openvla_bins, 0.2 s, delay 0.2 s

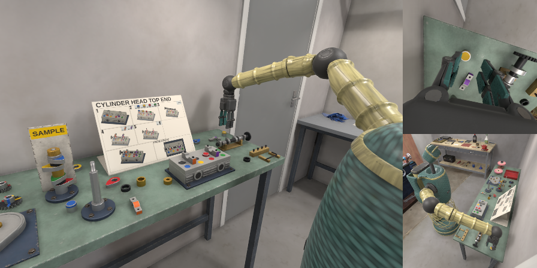R 143 -59 1248, -6 94 34, 61 31 -73, 44. Base. Camera 456, 5 -94 -35

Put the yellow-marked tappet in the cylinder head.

128 129 129 128 128 128 101 128 128 128
